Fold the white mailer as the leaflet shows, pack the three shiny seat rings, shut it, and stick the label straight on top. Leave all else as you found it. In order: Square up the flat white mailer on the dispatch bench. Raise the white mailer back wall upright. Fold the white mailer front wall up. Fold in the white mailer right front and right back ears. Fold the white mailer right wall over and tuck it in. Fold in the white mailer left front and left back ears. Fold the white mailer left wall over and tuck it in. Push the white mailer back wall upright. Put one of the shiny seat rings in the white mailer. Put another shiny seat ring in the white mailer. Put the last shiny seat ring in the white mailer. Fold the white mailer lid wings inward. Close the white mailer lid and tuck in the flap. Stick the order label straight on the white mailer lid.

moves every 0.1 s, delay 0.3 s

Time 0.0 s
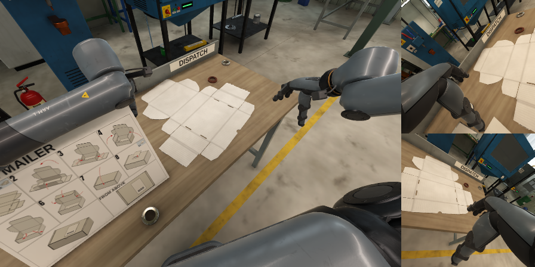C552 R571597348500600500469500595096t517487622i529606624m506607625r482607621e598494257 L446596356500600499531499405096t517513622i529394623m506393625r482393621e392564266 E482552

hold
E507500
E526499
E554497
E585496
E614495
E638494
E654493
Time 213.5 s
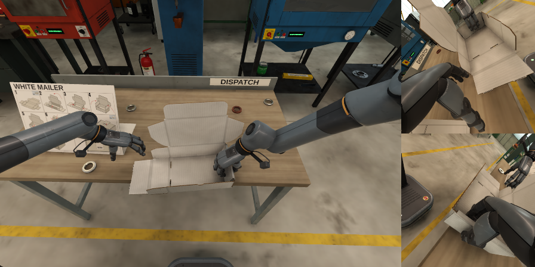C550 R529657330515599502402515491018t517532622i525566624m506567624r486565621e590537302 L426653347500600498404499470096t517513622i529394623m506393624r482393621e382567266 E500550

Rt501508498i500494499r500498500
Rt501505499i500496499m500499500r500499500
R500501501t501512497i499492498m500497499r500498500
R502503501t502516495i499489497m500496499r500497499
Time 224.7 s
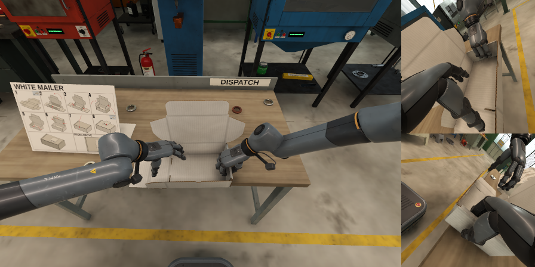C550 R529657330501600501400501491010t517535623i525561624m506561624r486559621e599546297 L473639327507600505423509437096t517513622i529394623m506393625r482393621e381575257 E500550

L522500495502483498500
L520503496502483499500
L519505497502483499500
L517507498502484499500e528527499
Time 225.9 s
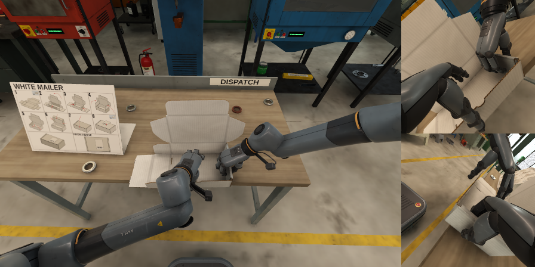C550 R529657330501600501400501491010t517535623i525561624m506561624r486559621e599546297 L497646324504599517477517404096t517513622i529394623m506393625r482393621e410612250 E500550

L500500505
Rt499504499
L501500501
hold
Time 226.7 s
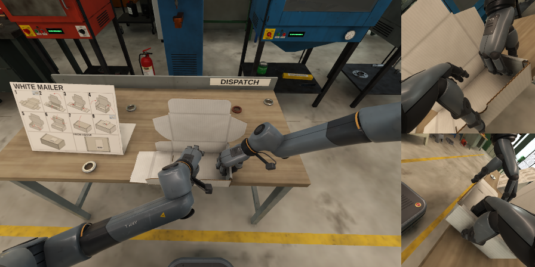C550 R529657330501600501400501491010t516535623i525561624m506561624r486558621e599546297 L497646329504599517477517404096t517514622i529394623m506393625r482393621e411612253 E500550

L499519492489499503500
L501518496489500502500t500501500
L500517500491500501500
L500514501495500501500
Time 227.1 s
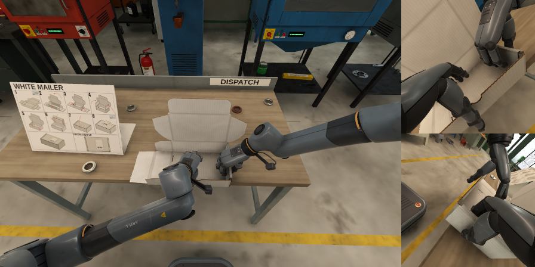C550 R529657330501600501400501491010t516535623i525562624m506561624r486558621e599546297 L495652325501600506480506402096t517512622i529394623m506393625r482393621e412613252 E500550

L500512500
L500510500
L500509500t500497501i500502501m500503500r500502500
R500501500 L500508501t500496501
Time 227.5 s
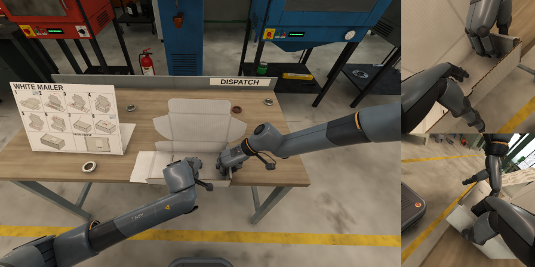C550 R529657330501600501400501491010t516535623i525562625m506561624r486558621e599546297 L495660324499600493480493402096t517514622i529394623m506393625r482393621e415614254 E500550

L500508502t500497501i500504502m500504501r500502500
L500507503t500497501i500505501m500502501r501507500
L500507503t500493502i499507502m500502501r501507500e500498506
L500507503t500490503i500505501m500503501
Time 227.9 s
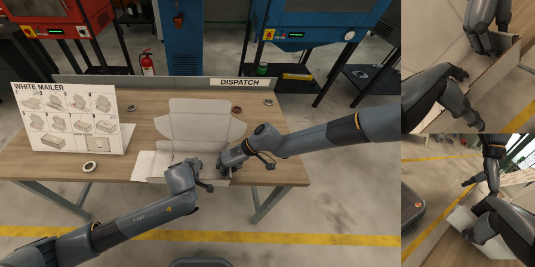C550 R529657331501600501400501491010t516535623i525562625m506561624r486558621e599546298 L495660325499600495480495402096t517512622i529395624m506394624r482395621e415614254 E500550

L500507503t500488503i500503500
Lt500493502
Lt500494501i500502499m500503501r500504500
Lt500498501i500500499
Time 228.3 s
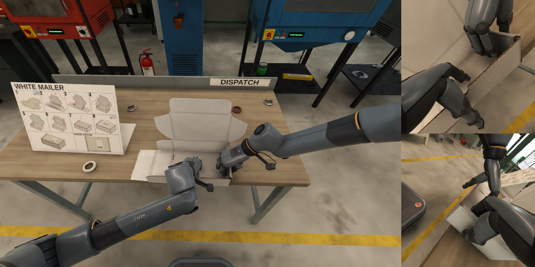C550 R529657330501600501400501491010t515535623i525562625m506561624r486558621e599546297 L496660326499600496480496402088t517506624i528405627m506397624r483402621e415614255 E500550

Li500500499
L499507500t500495501i500501499m500504501
Li500500499
R499501501t502506499i500495499m500499500 Lt500499500i500498498
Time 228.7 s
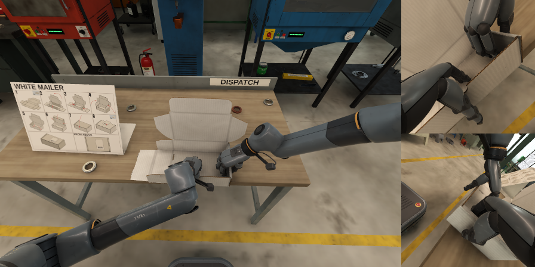C550 R529657331501600501400501491010t515535623i525562625m506561624r486558621e599546297 L496660326499600496480496402082t517502625i528408627m506398624r483405621e415614255 E500550

R499501501500505500500t503515495i499491497m500496498r500499500 Lt500502500i500497498m500502501
R498501502500509500500t504524490i499486495m500494497r500498499
R499501502500509503500t504527488i499485494m500494497r500497499 Li500499499r500501500
R499500501500508506500i499486495m500494498 Lt500502500i500499500
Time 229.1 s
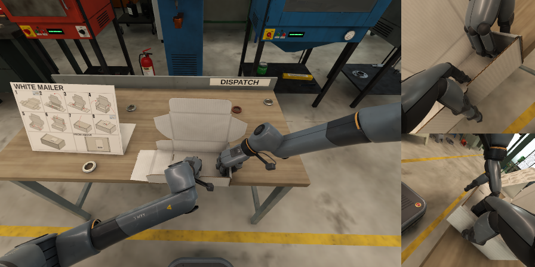C550 R529657331501600501400501491010t515535623i525562625m506561624r486558621e599546297 L496660326499600496480496402079t517499625i528408627m506398624r483406621e414614255 E500550

R499498501500505511500
R500498501501501515500t506524490r500496499 Lt500503499i500498499r500501500
R501497502501500517500
R501497502501500516500
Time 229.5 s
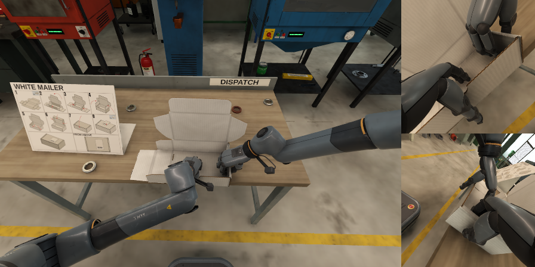C550 R529657330497600501400497504004t515538622i524558623m506558623r486558621e603548294 L495660326499600496480496402083t517502625i528406626m506399624r483406621e414613255 E500550

R500497502501500510500r500494498 Li500495500m500501501r499493500
Lt500502500i500495500
R497498502500500494500 Lm500500501
R496499502499501486500
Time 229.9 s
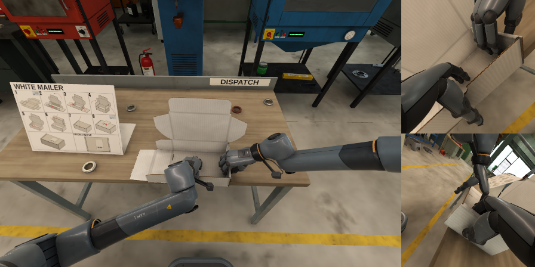C550 R529657330474597501404474505004t515538622i525558624m506559624r486559621e611560284 L495660326499600496480496402087t517505624i528405625m506399624r483407621e414613255 E500550

R495500502499501482500 Lr500499500
R495501502499500481500
R495503501499500481500 Lm500501502
R496504501499500482500 Lm500502502
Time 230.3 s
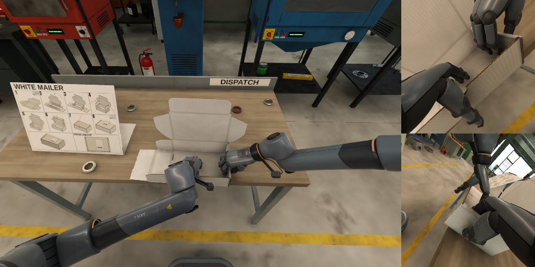C550 R529657330483598501402483505004t515538623i525558624m506559624r486558621e609556288 L495660326499600496480496402091t516507624i528400625m506399624r483400621e414614255 E500550

R497505501499500486500t506525489i499490496m500496498
R499505502499501490500
hold
R501504501500500498500t506527488m500498499 Lm500503502
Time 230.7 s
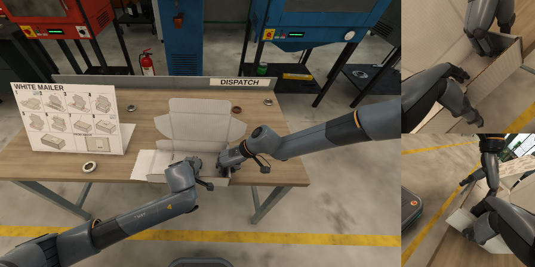C550 R529657331509600500401509505004t515537623i524557623m506557623r487556620e596542300 L495660326499600496480496402091t516507624i528400625m506398624r483400621e414614256 E500550

R501504501500500499500
hold
Lm500503501
hold
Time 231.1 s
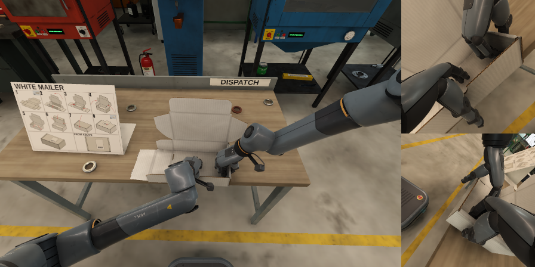C550 R529658331518598500402518505004t516536623i524556623m506557622r487556620e589538303 L496660326499600496480496402091t516507624i528400625m506398624r483400621e415614256 E500550

Rt505521492i500493498m500498500r500498499
Rt502507498i500498499m500499500r500499500
Rt500499500i500501500m500501500r500501500 Lm500504501
Rt500499500i500501500m500501500r500501500
R501504501t500499500i500502500m500502500r500502500
Rt500498500i500502500m500503500r500503500
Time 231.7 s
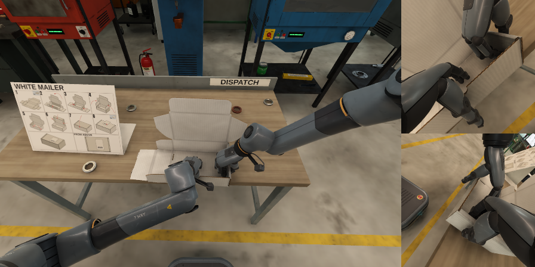C550 R529658331518598500402518505005t516536623i524557623m506557623r487556620e589537303 L495660326499600496480496402091t516507624i528400625m506399624r483400621e415614256 E500550

Rt500493499i501507500m500507500r499508500
Rt501487500i501515501m500513501r499512500
Ri501514501r499512501
Ri501508501m500507501r499509501 Lm500504502
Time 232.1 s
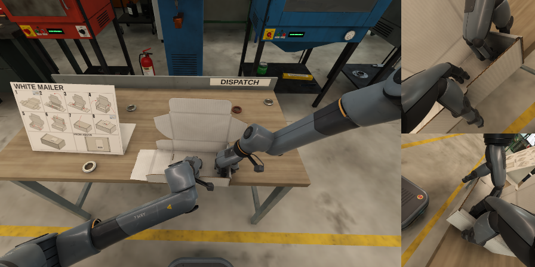C550 R529658330518598500402518505010t516533624i525559623m506559623r486558620e589538303 L496660326499600496480496402091t516507624i528400625m506399624r483400621e415613255 E500550

Rm500503501 Lt501500500
Rr500502500
hold
hold
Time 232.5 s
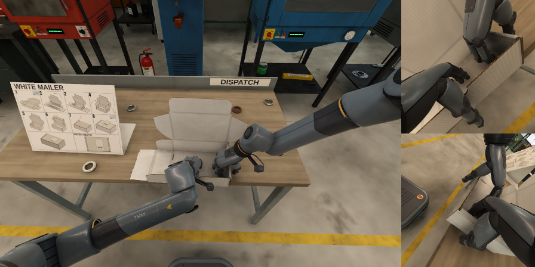C550 R529659330519598500402519505035t516521623i526573624m506572624r485571621e589538303 L496660326499600496480496402091t516507624i528400625m506399624r483400621e415613255 E500550

L500508498
Lt499500500
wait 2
R500497502500500501500
R502481505500500506500
R504465510501501511500
R507458513501501512500 Lm500503501
R509460514500500510500
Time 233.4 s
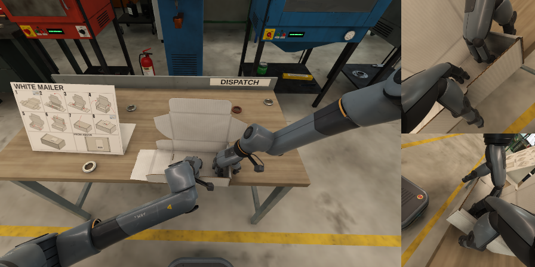C550 R529658331518598500402518505037t516520623i526573625m506573624r485573621e589538303 L496660326499600496480496402091t517507624i528400625m506400625r483400621e415614255 E500550

R514474514 Lt501500500
R518491512
R513507507
R506515503
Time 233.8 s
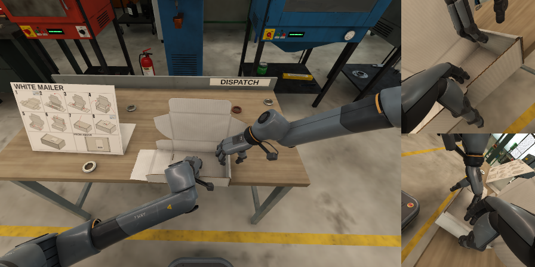C550 R530642335503600501400503506037t516520623i526573625m506573624r485573621e601533295 L495660326499600496480496402091t516507624i528400625m506399625r483400621e414614255 E500550

R500516501
R500514501 Lt499500500
R501516501
R503519501i500503501
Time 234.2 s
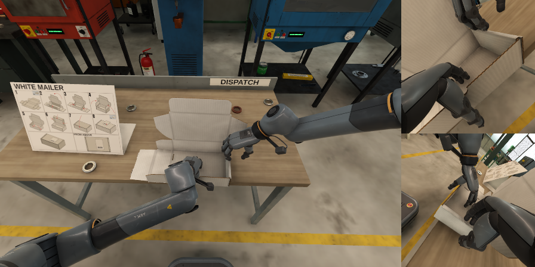C550 R536642338502600500400502506036t516520623i526573625m506573624r485573621e603535293 L495660326499600496480496402091t517507624i528400625m506400625r483400621e415614255 E500550

R504519501i500505502m500503501
R504517501500500498500i500506503m500504502 Lm500506501
R504509501i501507503m500505502
R504501501i501508503 Lm500507501
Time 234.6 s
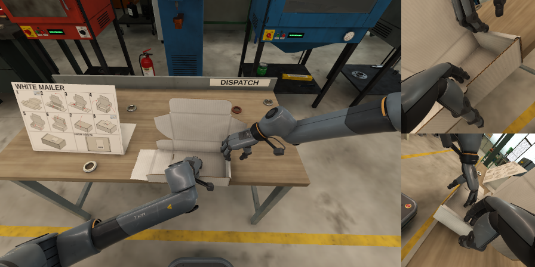C550 R535643339499600501400499506033t516520623i526569623m506570623r485573621e603537295 L496661327499600496480496402092t517507624i528400625m506397625r483400621e415614256 E500550

R503493501i501508502m500504501
R500487501
R499489500i500499500m500499500
Ri500496499 Lt501499500
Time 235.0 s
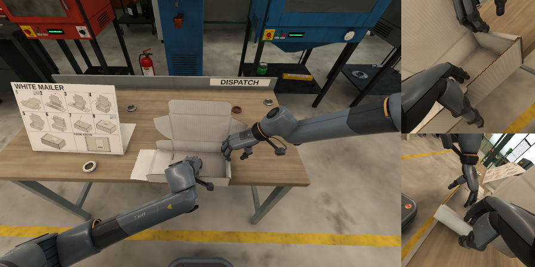C550 R535643339499600500400499506036t516520623i526572625m506574625r485573621e604537293 L496660327499600496480496402091t516507624i528400625m506399624r483400621e415614256 E500550

R501500501m500498499
hold
Lm500505502
Lt500501500
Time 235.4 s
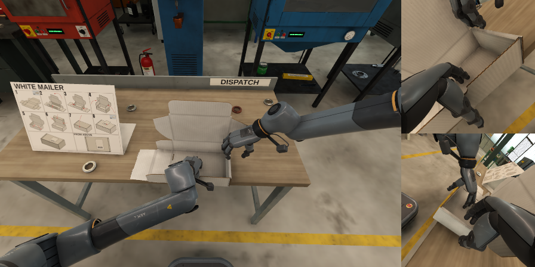C550 R535639338501600501400501506039t516520623i526575626m506574625r485573621e604533292 L496660326499600496480496402091t517507624i528400625m506399624r483400621e415614255 E500550

R500501500
hold
hold
hold
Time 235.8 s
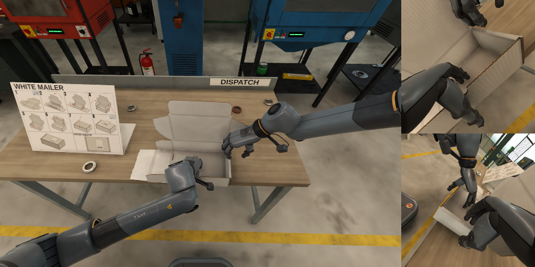C550 R536639338501600501400501506037t516520623i526573625m506573624r485573621e603533292 L496660326499600496480496402091t517507623i528400625m506400625r483400621e415614255 E500550

R501500500t500494500i501506500m500506500r499506500 L500507496t500499500
R502498498t500489500i501511500m500512500r499512500 L501506494m500504502
R503496495t500486500i501514500m500514500r499513500 L503506491
R504494491r499510500e508496491 L505506488
R506494489e512500488 L507506485m500507501
R507495487i500501500e513502487 L508506483
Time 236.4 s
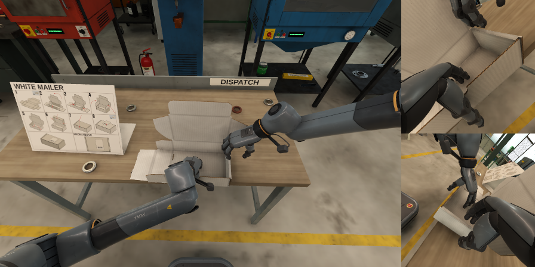C550 R536638337501600501400501506051t516513624i527581625m506581624r484581621e604532291 L496660325499600496480496402091t517507624i528400625m506398625r483400621e415614254 E500550

R507498487e511501488 L508506483
R506500487e510502489 L507506483m500508500
R505501489 L505506485
R504501492 L504506488
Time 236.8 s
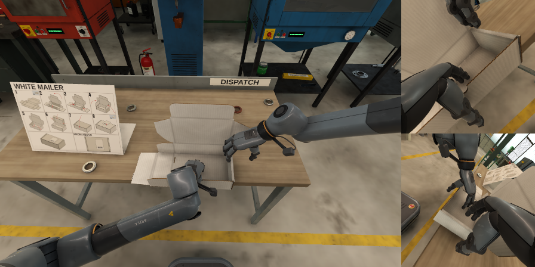C550 R538636333501600501400501506066t516506624i527588625m506588624r484588621e608532287 L498660321499600496480496402091t517507624i528400625m506398625r483400621e415615253 E500550

R503501494 L503506491m500507501
R502500497e505504495 L502506493
R501500499
hold
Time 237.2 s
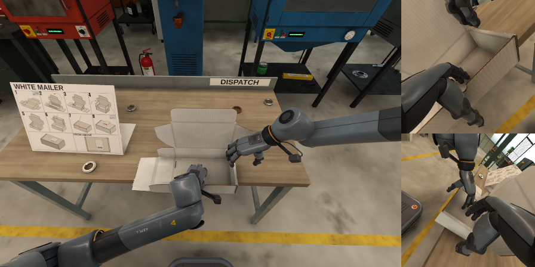C550 R540636328501600501400501506066t516505623i527588625m506588624r484588621e612532282 L500660316499600496480496402090t517507624i528400625m506400624r483400621e416616251 E500550

hold
L500505495t500502500i500498500m500505502r500498500
R500500500 L501505493t500506498i501495499m500499502r499494500
L501504493i501495499m500498502
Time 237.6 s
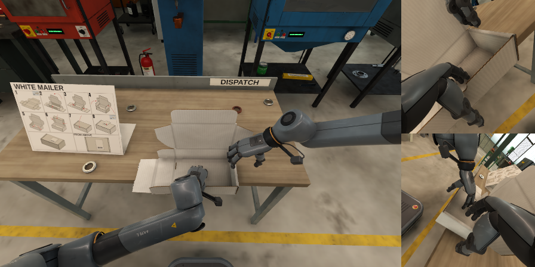C550 R541636327501600501400501506066t516505623i527588625m506588624r484588621e613533281 L501660315499600496480496402090t517507624i528400625m506399624r483400621e416616250 E500550

L501502493m500499502
L501497494m500500501
L500490494m500501501r500499500
L500476495
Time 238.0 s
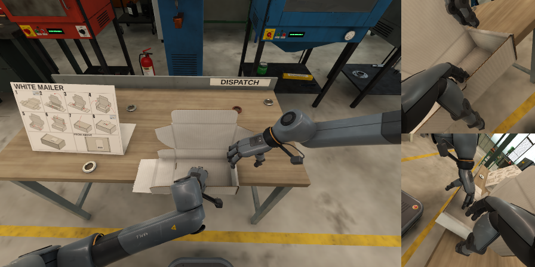C550 R541636327501600501400501506066t516505623i527588625m506588624r484588621e613533282 L501660314499600495480495402096t517511622i529395624m506395625r482394621e416616250 E500550

L498466496499501500500m500498499
L491463499501505500500e489494507
L482466503502508500500e477488506
L475471506502511499500m500499499
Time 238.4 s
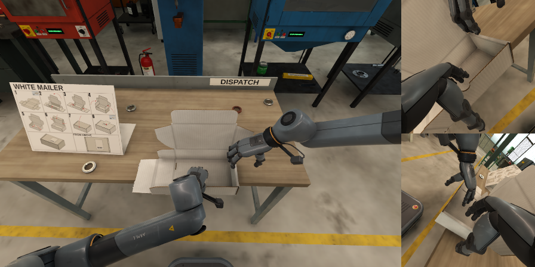C550 R541636327501600501400501506066t516505623i527588625m506588624r484588621e613533281 L501651311499600493479493402096t517513622i529394624m506395626r482393621e416616250 E500550

L471478507502512499500
R499500500 L466487507502513499500
L462494508502515499500
R500500500 L460498508502516499500
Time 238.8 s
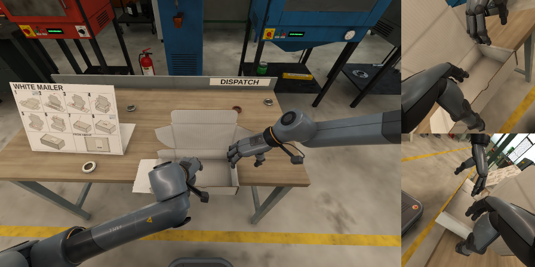C550 R541636327501600501400501506066t516505623i527588625m506588624r484588621e613533281 L491639313499600497465496406096t517513622i529394624m506393625r482393621e404609250 E500550

L460499509502515499500
L460500510502515499500
R498500500 L460501511502516499500
R482500505500499500500 L460502512501516499500
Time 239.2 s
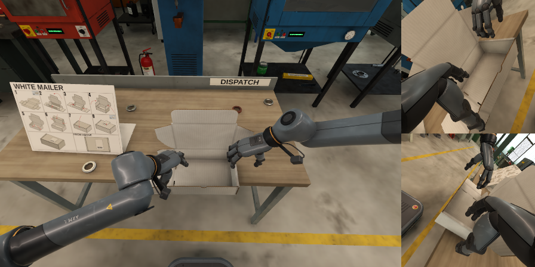C550 R541636327501600501400501506066t516505623i527588625m506588624r484588621e613533281 L476637316500600499447499415096t517512622i529394624m506393625r482393621e391598245 E500550

R464501510500498500500 L461504513501515499500
R455503512500497500500 L462507516501514499500
R457506511500497500500 L462509518500514499500
R465513509 L463509519500515500500
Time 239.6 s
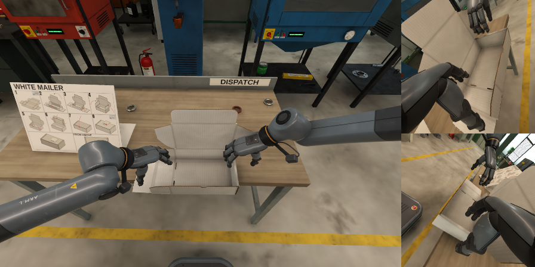C550 R535636329501600501400501505066t516505623i527588625m506588624r484588621e611533284 L459637321502600502429502430096t517512622i529394624m506393625r482393621e378578242 E500550

R476522506500499500500 L465510519500515500500
R487532503 L468510520500515500500
R494539502 L471511521499514501500
R499540501 L478513525499514501500
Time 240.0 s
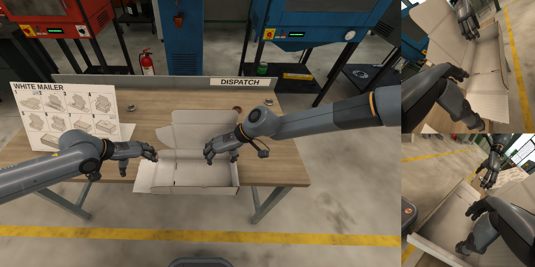C550 R519640333502600500400502502066t516505623i527588625m506588624r484588621e600537295 L443641329503600502415503447096t517512622i529394624m506393625r482393621e375562246 E500550

R501536501 L487515530499514501500
R501529501 L494517533499514502500
R501523499 L499516533499512503500
R501514500501500500500 L501510521500507502500
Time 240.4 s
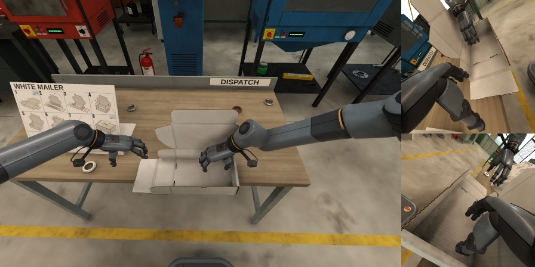C550 R517656334502600500400502501066t516505623i527588625m506588624r484588621e595549300 L432646339503600501406503466096t517513622i529394624m506393625r482393621e377567253 E500550

Ri500502500 L500505508
L498503502
Rt501501500i500503500m500501501 L498502502
hold
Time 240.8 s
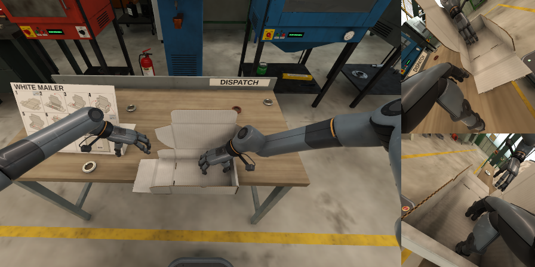C550 R516661335500600500400500501066t516505623i527586625m506588624r484588621e594556301 L431652350501600500402501480096t517513622i529394624m506393625r482393621e385577268 E500550

Ri500504500
Ri500505500
Rt501502501
hold
